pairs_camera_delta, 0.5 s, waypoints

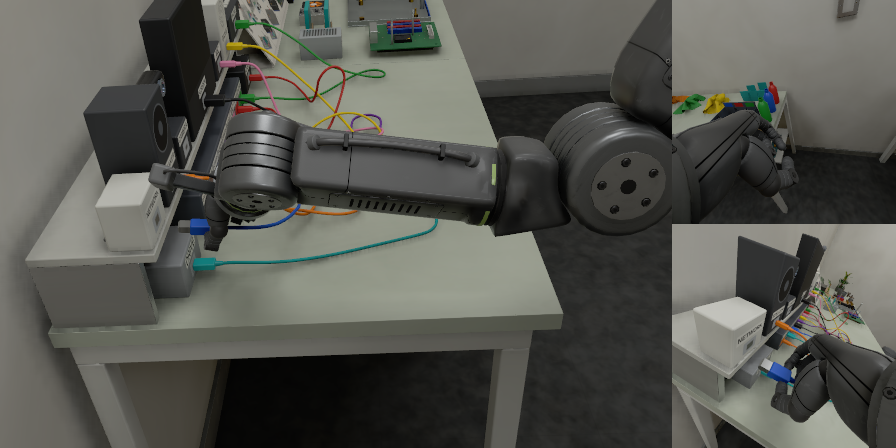R -140 14 739, -34 74 58, -5 -63 77, 2, tips 14 28 90, 16 48 91, 6 37 53, -9 36 47, -18 35 43. L 287 255 85, -19 47 86, 86 -34 38, 4, tips 15 -27 91, 15 -51 92, 6 -36 62, -8 -34 56, -18 -33 50. Base. Camera 1317, -6 -81 -58

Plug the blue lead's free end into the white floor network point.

R: position x=-14 y=+8 z=+7 rotation rx=-0.1 ry=+0.4 rz=+0.0 grip=-2 thumb thumb_x=+5 thumb_y=+24 thumb_z=-15 index index_x=+5 index_y=-22 index_z=-17 middle middle_x=+0 middle_y=+0 middle_z=+0 ring ring_x=+1 ring_y=-1 ring_z=+1 little little_x=+0 little_y=+0 little_z=+0 | L: position x=+0 y=+1 z=+0 | base forward=+0 left=+0 turn_left=+0.0
